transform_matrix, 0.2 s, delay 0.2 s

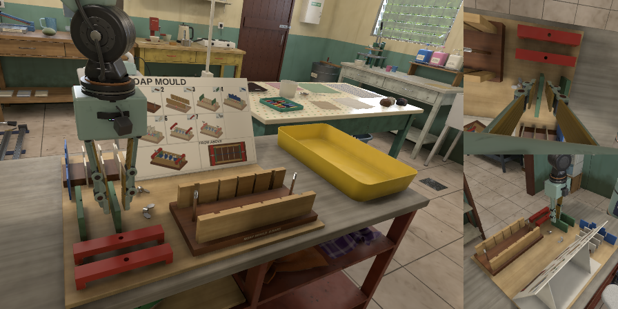R 620 -233 84, 0 0 -100, -100 -1 0, 28. Camera 562 -785 484, 46 77 -45, 88 -46 13
matrix: 0.012 -1.000 -0.002 0.620 -1.000 -0.012 0.001 -0.233 -0.001 0.002 -1.000 0.084; gripper: 0.028

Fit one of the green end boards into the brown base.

matrix: 0.012 -1.000 -0.002 0.620 -1.000 -0.012 0.001 -0.233 -0.001 0.002 -1.000 0.077
